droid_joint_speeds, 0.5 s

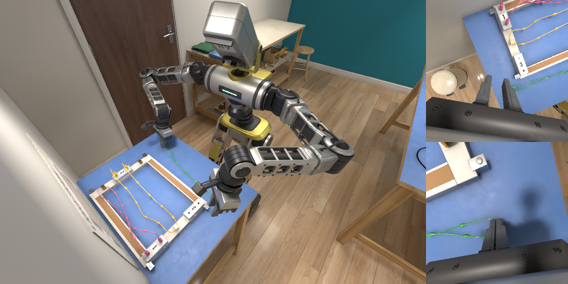R joints 63 68 -81 133 -118 83 77, 345 -246 14, 18 -4 -98, -19 -98 0, 0. L joints 96 51 -82 90 -87 86 3, 526 235 196, 23 -18 -96, -62 -79 0, 22. Torso joints 371. Base. Camera 736 403 741, -55 -44 -71, -62 79 -1

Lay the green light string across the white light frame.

[0.19, 0.21, 0.21, 0.24, 0.33, 0.18, -0.10, 1.00, 0.00, 0.00, 0.00, 0.00, 0.00, 0.00, 0.00, 0.80, 0.000, 0.000, 0.000, 0.000]
